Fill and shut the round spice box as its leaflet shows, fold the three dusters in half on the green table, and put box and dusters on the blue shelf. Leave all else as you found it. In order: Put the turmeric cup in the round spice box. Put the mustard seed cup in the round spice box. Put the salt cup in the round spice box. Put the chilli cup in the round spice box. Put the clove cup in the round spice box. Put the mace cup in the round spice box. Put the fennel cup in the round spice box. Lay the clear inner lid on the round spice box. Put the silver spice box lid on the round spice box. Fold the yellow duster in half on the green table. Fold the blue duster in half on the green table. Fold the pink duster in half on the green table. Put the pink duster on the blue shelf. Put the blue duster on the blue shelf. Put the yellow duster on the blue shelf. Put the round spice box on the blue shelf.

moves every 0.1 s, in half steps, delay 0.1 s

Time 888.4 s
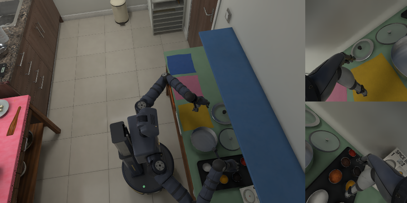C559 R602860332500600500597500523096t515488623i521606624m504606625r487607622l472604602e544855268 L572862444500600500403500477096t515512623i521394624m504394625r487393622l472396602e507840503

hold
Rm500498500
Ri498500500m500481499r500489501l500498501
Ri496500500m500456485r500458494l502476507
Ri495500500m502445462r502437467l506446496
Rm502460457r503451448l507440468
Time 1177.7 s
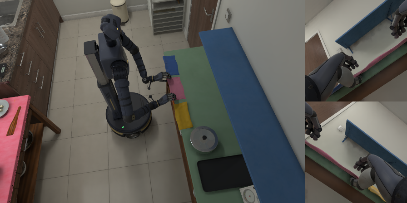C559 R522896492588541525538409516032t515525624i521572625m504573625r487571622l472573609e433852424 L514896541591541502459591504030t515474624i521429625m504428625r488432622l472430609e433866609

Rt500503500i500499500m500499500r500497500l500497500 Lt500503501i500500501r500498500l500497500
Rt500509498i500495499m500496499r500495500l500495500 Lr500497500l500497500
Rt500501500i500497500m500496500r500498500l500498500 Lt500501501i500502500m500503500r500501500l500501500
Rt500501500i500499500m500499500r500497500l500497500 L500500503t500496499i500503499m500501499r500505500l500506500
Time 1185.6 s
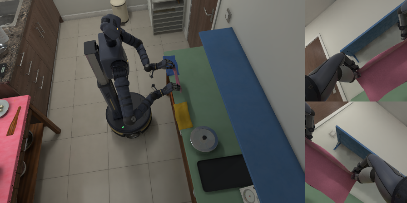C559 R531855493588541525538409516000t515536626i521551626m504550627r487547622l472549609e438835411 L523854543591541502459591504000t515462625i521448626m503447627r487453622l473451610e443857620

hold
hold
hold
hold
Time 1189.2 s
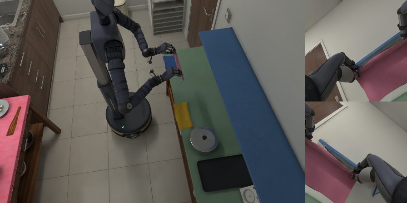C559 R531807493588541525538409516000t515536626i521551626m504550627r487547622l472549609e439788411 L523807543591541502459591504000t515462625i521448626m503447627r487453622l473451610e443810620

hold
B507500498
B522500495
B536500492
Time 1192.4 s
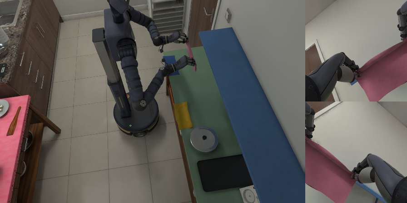C559 R554782499588543523540410515000t515536626i521551626m504550627r487547622l472549609e465783412 L547781549591543500458590505000t515462625i521448626m503447627r487453622l473451610e475802628

R516436521 L514436522500498503500e525472510
R520440525 L519440524e523470511
R527442527 L524442527e523468514
R532446527499498501500 L531446529e522466515
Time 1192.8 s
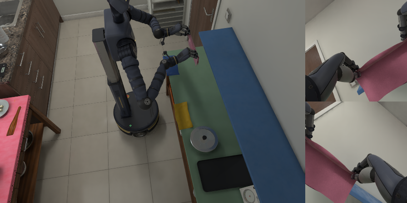C559 R558768504587543523541410515000t515536626i521551626m504550627r487547622l472549609e475783416 L550768554590544500456590504000t515462625i521448626m503447627r487453622l473451610e480795631

R537450529500498503500 L537450529499500501500e520466517
R541452528t501517495 L542454529e518464517
R545458527 L545458529
R551464527499500501500 L551464527501498501500
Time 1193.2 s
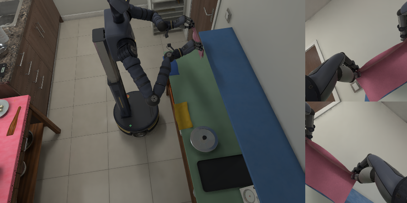C559 R566757510586545524542411516000t515536626i521551626m504550627r487547622l472549609e487783423 L559757560589545500455589504000t515462625i521448626m503447627r487453622l473451610e484788634

R554470524t501518495i500493498 L555470523
R560476519501498501500t501520494i499492497m501493496 L558476520499500501500
R563484516t501522493e538488528 L561484518499500501500e515476502
R560490513t501523492i499489496m500492496 L560490513e516478499
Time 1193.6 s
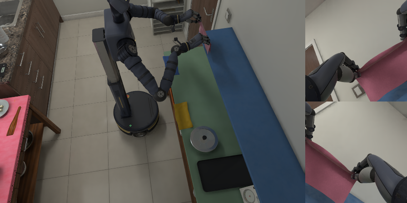C559 R579752515585546525543411516000t515537626i521552626m504551627r487547622l472549609e497781431 L571752566589546501454589503000t515462625i521448626m503447627r487453622l473451610e487783635

R555494510500500500500t501524491 L555494510
R546498507t502525491i499487495m501491496 L545498508500500500500
R539498505 L539500508
R534498505500500500500t501522492i498490496m502492496 L534500505
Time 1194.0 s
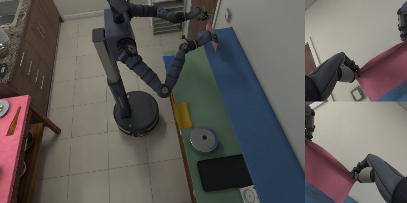C559 R590751517585546525544412516000t516537626i522552626m504551627r487547622l472549609e502780436 L582751568588547501453588503000t515462625i521448626m503447627r487453622l473451610e490780633

R528500504t500517495i499492497m500493496 L527498503499498501500
R521500503t500515496i499493498m500493497 L520498504
R514500501500498500500 L514500504500500500500
L507500502
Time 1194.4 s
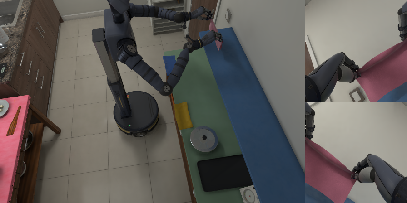C559 R596751518585547525544412517000t516537626i521553626m504551627r487547622l472549609e504780438 L588751569588547502453588502000t515462625i521448626m503447627r487453622l473451610e492779631

R500500500
hold
hold
hold
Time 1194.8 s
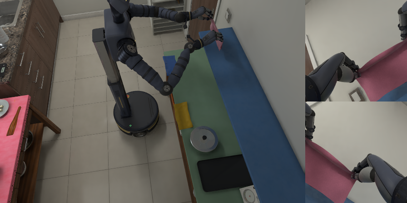C559 R596751518585547526544412517000t516537627i521552626m504551628r487547622l472549609e504780438 L589751569588547501453588503000t515462625i521448626m503447627r487453622l473451610e492779631

hold
hold
hold
hold
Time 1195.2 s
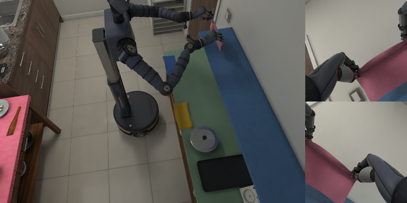C559 R596751518585547526544412517000t516537627i521552626m504551628r487547622l472549609e504780438 L589751569588547501453588503000t515462625i521448626m503447627r487453622l473451610e492779631

hold
hold
R506500500 L506500500
R514500501 L513502502
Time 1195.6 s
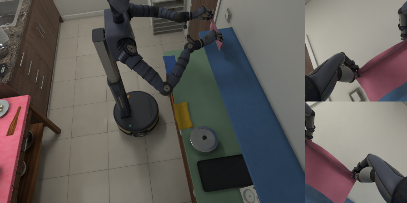C559 R597751518585547526544412517000t516537627i521552626m504551628r487547622l472549609e505780438 L589751569588547501453588503000t515462625i521448626m503447627r487453622l473451610e492779631

R522502504 L521502503e506490497
R528504504 L528504504
R535506506 L535504506
R542506508 L541506506
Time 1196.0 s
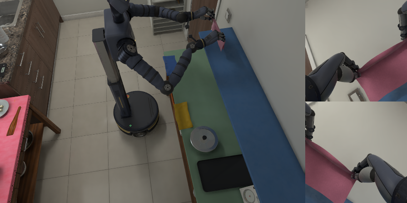C559 R602751519585547526544412517000t516537627i521552626m504551628r487547622l472549609e507780441 L594752569588547501453588503000t515462625i521448626m503447627r487453622l473451610e493778630

R549506507 L551506508
R555508507 L556508509
R559510509 L559508509
R560510510t500516495i500492497e525488537 L559510509e520484477
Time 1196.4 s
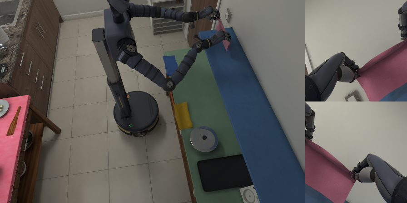C559 R613753520585547526544412517000t516537627i521552626m504551628r487547622l472549609e511779449 L605753571588547501453588503000t515462625i521448626m503447627r487453622l473451610e496776625

R559512509500502500500t501518494m500493496 L558512510
R555512507t501520493i499491497m500492496 L556514509
R549512507t501523493i499491497 L551512508500500500500
R544512507500500500500t501524492i499490496m501492496 L544512507
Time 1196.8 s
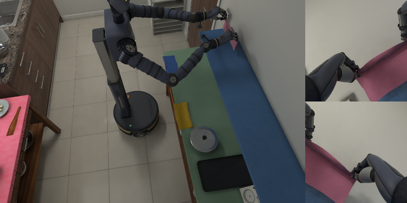C559 R626756522585547525544412517000t515537626i521551626m503550627r487547622l472549609e516778457 L618756573588547501453588503000t515462625i521448626m503447627r487453622l473451610e500773618

R535510506t501522493 L534510505
R528508504t501520493i498490496m502492496 L527508506
R521506503t500515495i498493497m502494496 L520506504
R513504502 L514504501
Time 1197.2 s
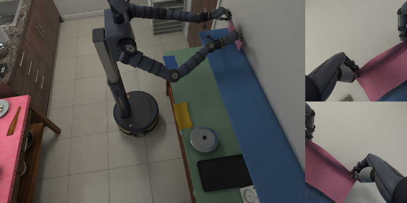C559 R633758523585547525544412517000t516538626i522553626m503551628r487547622l472549609e518777463 L625758574588547501453588503000t515462625i521448626m503447627r487453622l473451610e502772613

R506500500 L507502502
Rm500493497
R497502500 L494502500
R493504498 L492504500
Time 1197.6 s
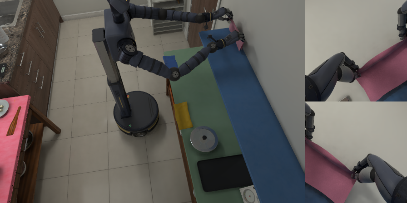C559 R635759524585547525544412517000t516538626i521553626m503551627r487547622l472549609e518777464 L627759574588547501453588503000t515462625i521448626m503447627r487453622l473451610e503772612

R490508498 L492506500
R487510498 L489510499
R483514496 L483514499
R479514497 L479516497e491512516
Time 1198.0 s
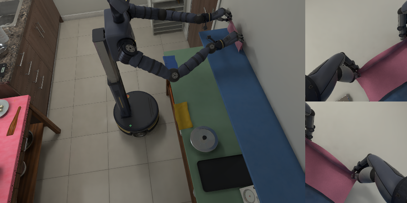C559 R632761523585547525544412517000t516538626i521553626m503551627r487547622l472549609e517780463 L625761574588547501453588503000t515462625i521448626m503447627r487453622l473451610e501775614

R476518497 L478516496
R475520496 L475518496
R475520496500500503500 L473522497500500503500
R476520497500500506500 L475520496500500506500
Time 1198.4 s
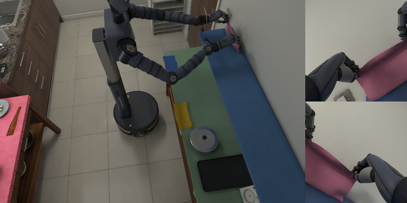C559 R627765522584548525545412517000t516538626i521553626m503551627r487547622l472549609e513784459 L619765573588548501452588503000t515462625i521448626m503447627r487453622l473451610e498778617

R476520497498500507500 L476520497498500507500
R475520496498500507500 L476520497498500507500
R475518496498500507500 L475518496500500506500
R473518497498500507500e490498474 L475518496501500507500
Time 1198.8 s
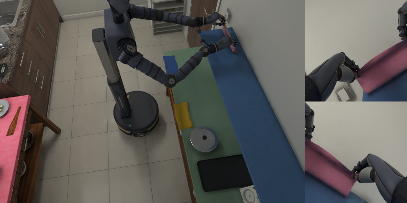C559 R622769522582552524549414517000t516538626i521553626m503551627r487547622l472549609e511785455 L614769573586551501449586502000t515462625i521448626m503447627r487453622l473451610e496781620

R473516497500500506500e490496474 L475518496500500508500
R473518494500500506500e489500475 L473516494498500507500
R473518494498500507500e488502478 L472516496498500507500
R473516497498498507500 L472518496500500506500
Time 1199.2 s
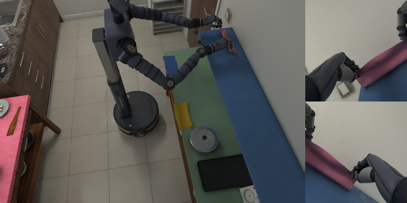C559 R616773521580555524552417518000t516538626i521553626m503551627r487547622l472549609e508785449 L608773571583556501444583502000t515462625i521448626m503447627r487453622l473451610e494783623

R473514497498498507500 L473516497500500506500
R472516496500500508500 L473514497498500507500
R472516496500500508500 L472514496498500507500e491502516
R472514496498500507500 L471514494498500507500
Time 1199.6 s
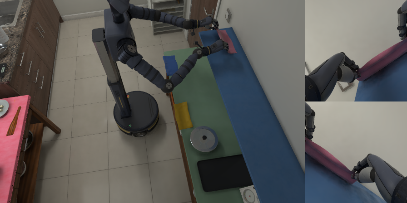C559 R610777520576560524557420519000t516538626i521553626m503551627r487547622l472549609e506785445 L602777571580560500440580501000t515462625i521448626m503447627r487453622l473451610e491785626

R472512496500500506500 L472512496500500506500
R469510495500500506500 L470512497501500507500
R469510495498500507500 L469510495500500508500
R471510494498500507500 L471510494498500507500
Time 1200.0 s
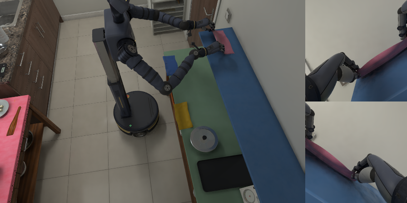C559 R604780519574563523560423519000t516538626i521553626m503551627r487547622l472549609e503786441 L596780570577564500436577501000t515462625i521448626m503447627r487453622l473451610e489786629

R473508497500500506500 L472508496500500506500
R476506497500500506500 L476506497500500506500
R479506497500500506500 L479504497498500504500
R482504498498500504500 L482504498498500504500
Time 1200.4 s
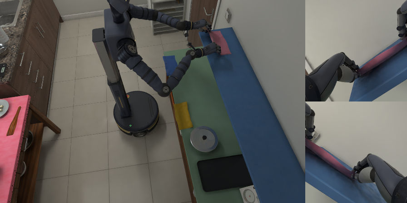C559 R597782518570567523564426520000t516538626i521553626m503551627r487547622l472549609e501786438 L590782569574567499433574500000t515462625i521448626m503447627r487453622l473451610e487787630

R487504498 L487504498
R490502498500500503500 L492502500
hold
hold
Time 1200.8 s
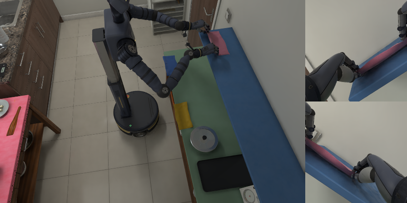C559 R595782518569568523565427520000t516538626i521553626m503551627r487547622l472549609e500786437 L587782568573568499432573499000t515461625i521448626m503447627r487453622l473451610e486788631

L500500500
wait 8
Rm501494497 Lm501507496
R497498500t500508497i500498499m501500498r500506500l499506501 L497498500t501487495i499506497m501501497r499494501l499495500
Rt499495499i500509500m500514501r499515501l499514501 Lt500503499i500490501m501491499r499485501l498485501
Rt499486499i500516501m500516500r500518500l500520500 L497498500t499515499i500484499m501488499r500478500l500482500
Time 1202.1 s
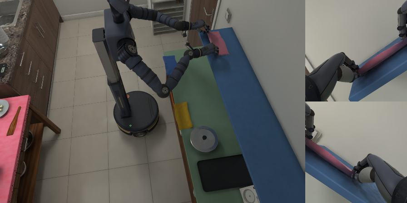C559 R595782518569568523565427520000t516538626i521554626m504552627r487551622l471552610e500785437 L587782568573568499432573500000t516461625i521446626m504445626r487450622l472448610e486788631

R497498500t499484499i499516500m500516499r500517500l501514500 Lt499518500i500485500m500485499r500484499l500486500
Rt500489499i500510499r501510499l501510499 L497498500t500513500i500489499r501490499l501490499
R497498500i500503499r501505499l501506499 Li500496500l501494499
L497498500
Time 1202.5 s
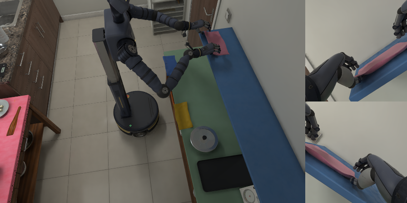C559 R595782518569568523566427520032t515523624i521570626m504570626r487570622l472570610e500785437 L587782568573568499432573500031t515477624i521430626m504430625r487430622l472429610e486788631

R497498500r500501500 Lm500500501l500498500
R497498500 L497498500
R494498500 L494498500e501494507
R490500498 L492500500
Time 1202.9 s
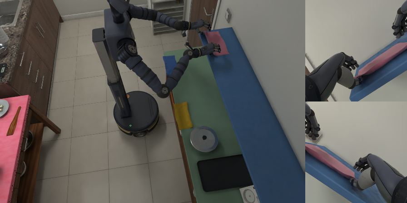C559 R594782517569568523566427520033t515523624i521570626m504571626r488571621l472573609e500785437 L586782568573568499432573500033t515478624i521430626m504429626r488429622l472426609e486787631

R486500496 L486500499
R482500498 L480500496
R476500497e491496487 L476500494
R473498494 L472500496
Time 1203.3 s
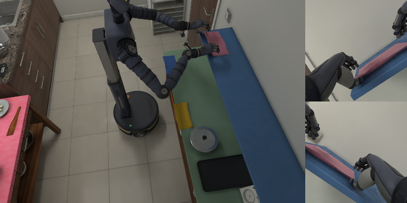C559 R591782517569568523566427520033t515523624i521570626m504571626r488571621l472573609e498785434 L583782568573568499432573499033t515478624i521430626m504429626r488429622l472426609e485788633

R469496495 L469498495500500503500
R466496495499500501500 L466494495
R468490494498500507500 L466490495498500507500
R469484495498500513500 L469486495498500513500
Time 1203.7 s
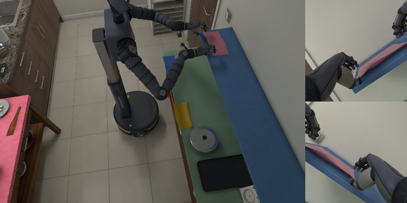C559 R584781516569569522566428520033t515523624i521570626m504571626r488571621l472573609e496784431 L576781567572569499431572499033t515478624i521430626m504429626r488429622l472426609e484789634

R472480496498500515500 L472480496498500515500
R473478497498500515500 L475476496498500515500e514476504
R478478496498500513500 L478476496499500514500
R480478496498500513500 L480478496498500513500
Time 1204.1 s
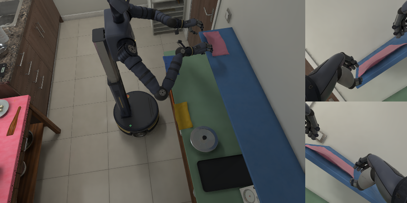C559 R578777515561576521573435521033t515523624i521570626m504571626r488571621l472573609e497779429 L570777566565576498424565498033t515478624i521430626m504429626r488429622l472426609e486785634

R482482498498500510500 L483482496498502510500
R486484499500498508500 L485486498500502508500
R489490499498498507500 L489490499501500507500
R493492498498500504500 L494492500500498506500
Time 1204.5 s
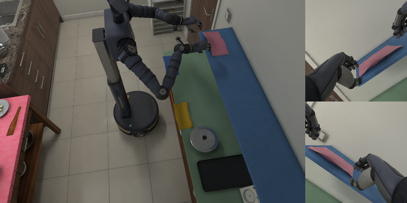C559 R574773514555581521578441522033t515523624i521570626m504571626r488571621l472573609e498775428 L566774565559581497419559498033t515478624i521430626m504429626r488429622l472426609e488783634

L497496500
hold
hold
R493502504i500501500m500501500r500501500l500501500 L494502503i500499499m500499499r500499500l500499500
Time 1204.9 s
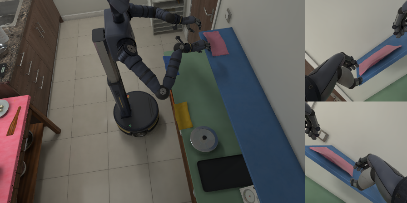C559 R573773514554581520578442522033t515523624i521570626m504571626r488571621l472573609e498775428 L566773565557582497418557497033t515478624i521430626m504429626r488429622l472426609e488782634

R486504505t500497501i500503500m500503500r500503500l500503500 L486504505t500503500i500497499m500497499r500497500l500497500
R478506506 L478506506500500497500i500497500m500497500
R471510507500500497500t500497500i500503500m500503500r500503500l500503500 L471508507t500504500i500496500m500496500r500496500l500496500
R463514509502500496500t500498500i500503500m500503500r500503500l500502500e489508494 L463512509502500496500
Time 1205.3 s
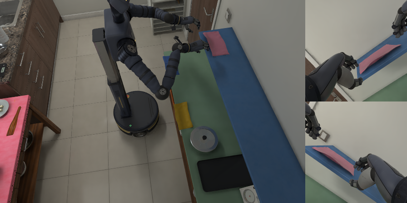C559 R569774515555581521578441522039t515520625i521573626m504574626r488574622l472576609e497777428 L561774566558581497419558498039t515480624i521426625m504426625r487426622l472423609e486784636

R457516512502500496500l500502500 L457516512500500494500t500504500i500496500m500496500r500496500l500497500
R451518514500500494500t500497500i500503500m500503500r500503500l500503500 L451520514500500494500l500498500
R445524520500500494500 L447524518500500494500t500504500i500496500m500496500r500496500l500497500e458514535
R441532524500500494500t500496500i500504500m500504500r500504500l500504500 L441532524502500493500l500497500
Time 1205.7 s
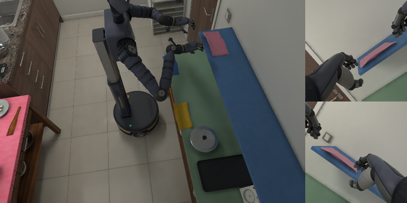C559 R559778518558578521575438522045t515517625i521577626m504577626r487577622l472580609e494780427 L551778569562578497422562498047t515484624i521422625m504422625r487421622l472420609e478788641

R439538528502500493500m500502500l500502500 L439538528502500493500t500503500i500497500m500497500r500497500l500497500
R440544532500500492500t500497500i500503500m500503500r500503500l500503500 L442544531502500493500
R446550535500500492500 L447550534502500493500
R455556537500500494500e480550529 L454556536500500494500
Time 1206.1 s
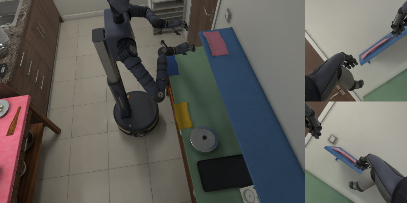C559 R547788525563575522571433521052t514514625i521580626m504581626r487581622l472583609e490791432 L539787576566575498425566499052t515487624i521419625m504419625r487419622l472417610e463792650

R462558539500500494500e479548530 L461558538500500494500
R467560541502500493500e476550533 L467562538502500493500
R468562539502500493500e471550534 L471562539500500492500
R469562541500500492500e470546532 L471564539500500492500
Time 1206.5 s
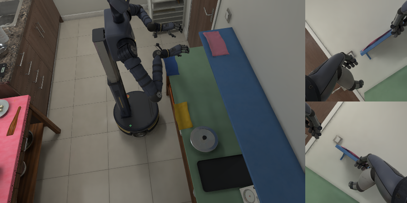C559 R539800534567571522568430520052t514513625i521581626m504581626r487581621l472584609e484802438 L531800584570571499429570499053t515487624i521419625m504419625r487419622l472417610e446792659

R469564541500500492500e470540532 L469562541502500493500
R469564541502500493500 L468562539502500493500
R469562541502500493500 L470564538502500493500
R469562541502500493500 L471564539502500493500e461480516
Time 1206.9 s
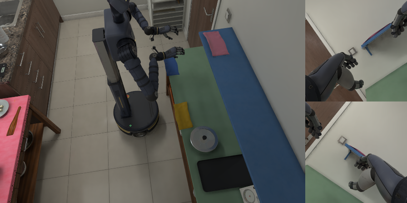C559 R532814543571567523564426520052t514513625i521581626m504581626r487581621l472584609e477811446 L525814593574567499433574500053t515487624i521419625m504419625r487419622l472417610e432788663

R470562538500500492500 L469562541502500493500
R471562539500500492500e478526536 L469562541500500492500
R471562539500500494500e482524537 L470562538500500492500
R471556537500500494500e481520536 L473558535500500494500
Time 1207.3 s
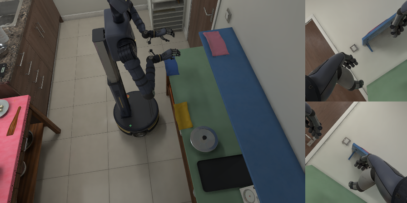C559 R526827551575562523559422519052t514513625i521581626m504581626r487581621l472584609e472817454 L518827602578562500438578501053t515487624i521419625m504419625r487419622l472417610e426785665

R474552534500500494500e481518533 L476552533500500494500
R479546530502500496500 L480544529502500496500
R482540524502500496500 L482538524502500496500
R485532519 L486530520
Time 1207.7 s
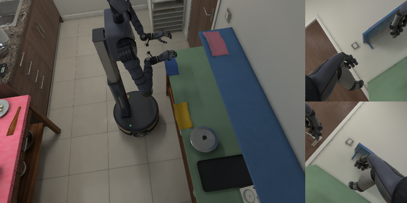C559 R521837558577559523556419518052t514513625i521581626m504581626r487581621l472584609e468820461 L514837608581559500441581501053t515487624i521419625m504419625r487419622l472417610e423785665

R488526516500498497500 L488526516500500497500
R491518511 L491520511
R494512508501500499500 L494514508
R496508504 L497508505
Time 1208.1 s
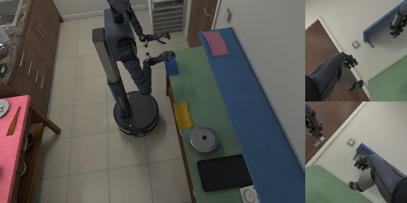C559 R519841561578558524555418518052t514513625i521581626m504581626r487581621l472584609e467821464 L511841611582558500442582501053t515487624i521419625m504419625r487419622l472417610e422786665

L499502501
R500500500
hold
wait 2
R500502500 L500504500
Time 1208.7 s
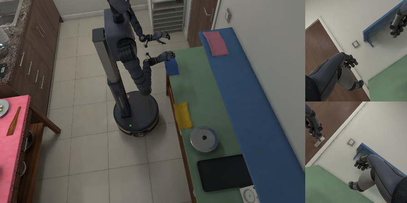C559 R519842561578558524555418518052t514513625i521581626m504581626r487581621l472584609e467822464 L511842611581558500442581501053t515487624i521419625m504419625r487419622l472417610e422786665

R500514500e504512499 L500514500e501516499
R500528500e504530499 L500528500e500530500
R500540500e501542499 L500540500e501542499
R501550499e499544501 L500550500501500499500e502548496
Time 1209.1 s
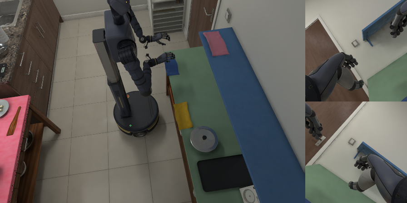C559 R519848561578558524555418518052t514513625i521581626m504581626r487581621l472584609e467827464 L511848611581558500442581501053t515487624i521419625m504419625r487419622l472417610e422791665

R500554500e499542501 L500554500e502550496
R500546500e499542501 L500546500e500546497
R500540500e500542500 L500540500e500542500
R500542500e500542500 L499540499e500542500
